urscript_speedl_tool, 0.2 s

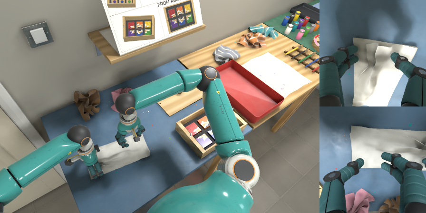R -91 779 447, 0 100 1, -86 0 -51, 34, tips 0 -26 145, 12 25 146, -12 25 146. L -237 845 358, 2 100 -1, -50 2 87, 66, tips 0 46 145, 12 -37 147, -12 -38 147. Base. Camera 862, 3 78 63, 100 -3 0

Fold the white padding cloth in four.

speedl(in_tool([0.000, 0.000, 0.000, 0.00, 0.00, 0.00]), a=5) # right
rq_move(186) # right
set_thumb([0.000, 0.000, 0.000]) # right
set_index([0.000, 0.000, 0.000]) # right
set_middle([0.000, 0.000, 0.000]) # right
speedl(in_tool([-0.002, -0.016, 0.001, 0.00, 0.02, 0.00]), a=5) # left
rq_move(105) # left
set_thumb([0.000, 0.005, 0.003]) # left
set_index([0.000, 0.000, 0.000]) # left
set_middle([0.000, 0.000, 0.000]) # left
set_base([0.000, 0.000, 0.00])
